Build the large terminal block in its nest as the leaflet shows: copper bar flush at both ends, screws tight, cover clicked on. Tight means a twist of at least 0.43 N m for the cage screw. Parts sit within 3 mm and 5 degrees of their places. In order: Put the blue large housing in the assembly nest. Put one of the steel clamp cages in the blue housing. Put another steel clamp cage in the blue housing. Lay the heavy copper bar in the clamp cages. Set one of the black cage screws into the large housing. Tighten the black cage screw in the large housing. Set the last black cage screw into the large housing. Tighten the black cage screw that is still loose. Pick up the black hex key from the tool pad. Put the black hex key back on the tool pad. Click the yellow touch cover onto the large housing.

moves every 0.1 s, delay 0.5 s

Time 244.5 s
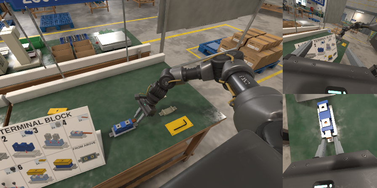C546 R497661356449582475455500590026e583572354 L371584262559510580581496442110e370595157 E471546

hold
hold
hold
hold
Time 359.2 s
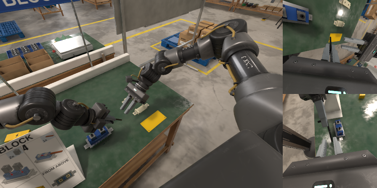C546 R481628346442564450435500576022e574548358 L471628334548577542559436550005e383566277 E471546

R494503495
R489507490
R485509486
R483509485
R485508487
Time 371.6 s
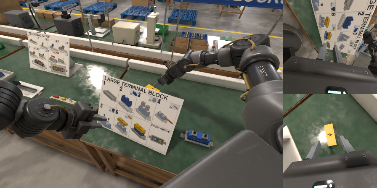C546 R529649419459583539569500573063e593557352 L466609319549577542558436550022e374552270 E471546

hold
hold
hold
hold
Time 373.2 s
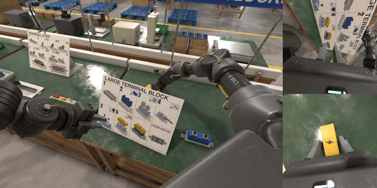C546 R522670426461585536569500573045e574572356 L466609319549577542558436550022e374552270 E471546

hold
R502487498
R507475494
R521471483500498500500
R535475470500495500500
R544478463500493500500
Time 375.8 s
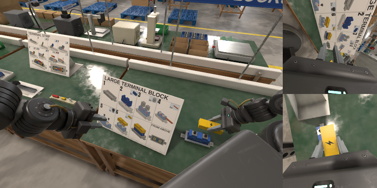C546 R586646334451585519535499594041e650555279 L466609319549577542558436550022e374552270 E471546

hold
hold
hold
hold
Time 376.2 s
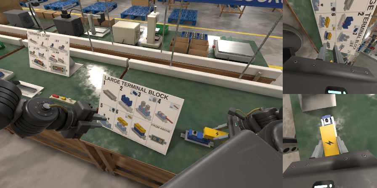C546 R589649326450585517533500594041e651554270 L466609319549577542558436550022e374551269 E471546

R489500504
R477500508
R468501510499500500500
R467502511499501500500
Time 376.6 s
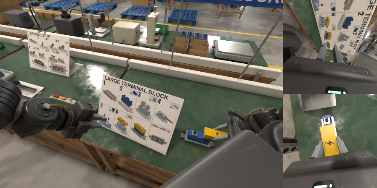C546 R589649326450585518533500594041e651554270 L466609319549577542558436550022e374551270 E471546

R478508508
R491513503
R499510499
hold
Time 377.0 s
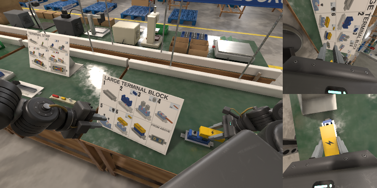C546 R581649329450585517533500594041e650556278 L466609319549577542558436550022e374551270 E471546

hold
hold
hold
hold
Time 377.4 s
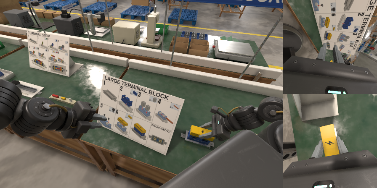C546 R575653331450585517534501594041e649557286 L466609319549577542558436550022e374551270 E471546

R500501500
R500502500e498496507
R499504500e498495509
R499504500e498496508
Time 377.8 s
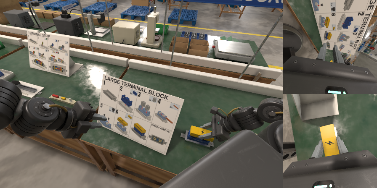C546 R575653331450585517534501594041e649557286 L466609319549577542558436550022e374551270 E471546

R500504500e498497507
R500504500e498496508
R500505500e498497508
R500505499e498497508
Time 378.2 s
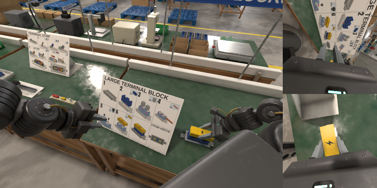C546 R575655331450585517534501594041e648557289 L466609319549577542558436550022e374552270 E471546

R501504499
R500500500500500500500
hold
hold
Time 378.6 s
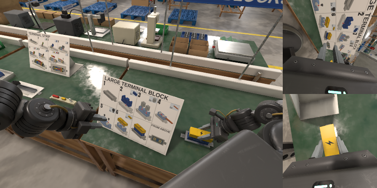C546 R574657331450585517533501594041e647556292 L466609319549577542558436550022e374552270 E471546

hold
hold
hold
R501501500
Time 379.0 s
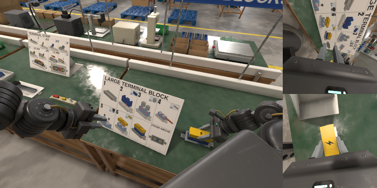C546 R574657331450585517533500594041e647555293 L466609319549577542558436550022e374552270 E471546

R501504500
R501506500
R501508499
R501511500e496499513
R501513500e495498516
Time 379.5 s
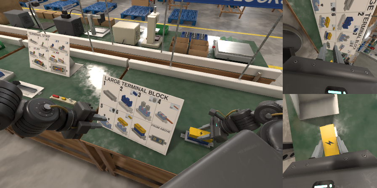C546 R575657331450585517533500594041e647555293 L466609319549577542558436550022e374552270 E471546

R501501501500500500500e501501497
R501501500e502504494
Re501501498
hold
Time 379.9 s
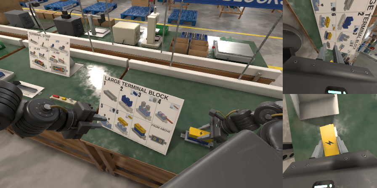C546 R575658332450585518533500594041e647555295 L466609320549577542558436550022e374552270 E471546

hold
hold
R500500500
hold
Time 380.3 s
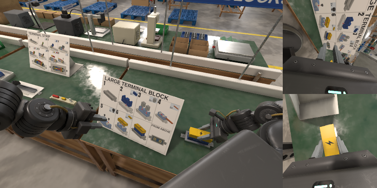C546 R574657331449584518534500594041e647555293 L466609319549577542558436550022e374552269 E471546

hold
hold
R500500500500500500517
hold
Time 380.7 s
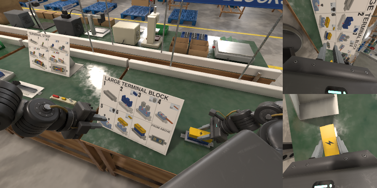C546 R574657331450585518534500594041e647555293 L466609319549577542558436550022e374552270 E471546

hold
hold
hold
hold
hold
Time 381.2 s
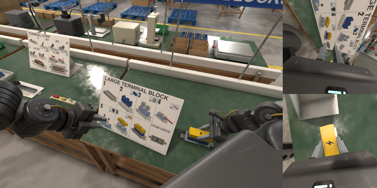C546 R574657331450584518533500594043e647555293 L466609319549577542558436550022e374552270 E471546

hold
R504491498
R509481496499500499500
R513473494
R514468494500500500500
R515463494
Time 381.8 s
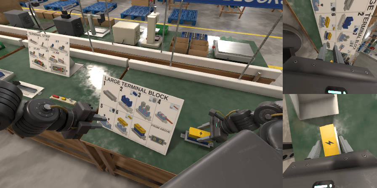C546 R574658331450585518534500594058e647555293 L466609319549577542558436550022e374552270 E471546

R516461494e504484464
R517461495e502484466
R515463495e500484471
R512470496e499486478
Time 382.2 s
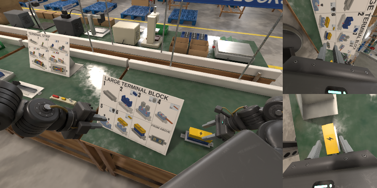C546 R579647329450585518534500594058e650550282 L466609319549577542558436550022e374552270 E471546

R508481497
R504491499
hold
R500500501
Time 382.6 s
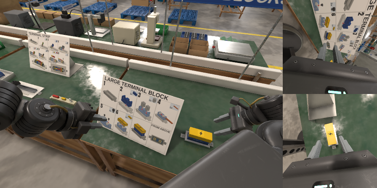C546 R586630327450585518534500594058e651543267 L466609319549577542558436550022e374552270 E471546

hold
hold
hold
hold
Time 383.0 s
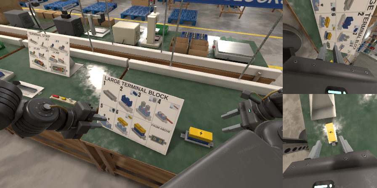C546 R589624326450585517533500594058e650540263 L466609319549577542558436550022e374552270 E471546

hold
hold
hold
hold
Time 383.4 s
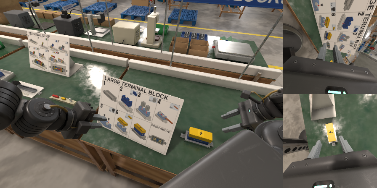C546 R589624326450585517533500594058e650540263 L466609319549577542558436550022e374552270 E471546

hold
hold
hold
hold
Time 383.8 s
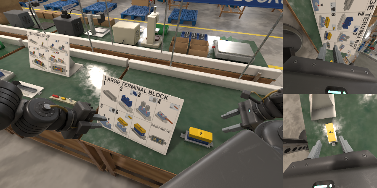C546 R589624326450585517533500594058e650540263 L466609319549577542558436550022e374552270 E471546

hold
hold
hold
hold
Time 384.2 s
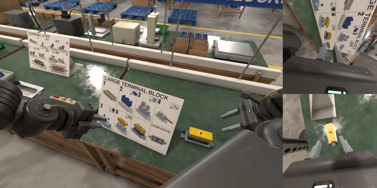C546 R589624326450585517533500594058e650540263 L466609319549577542558436550022e374552270 E471546

done
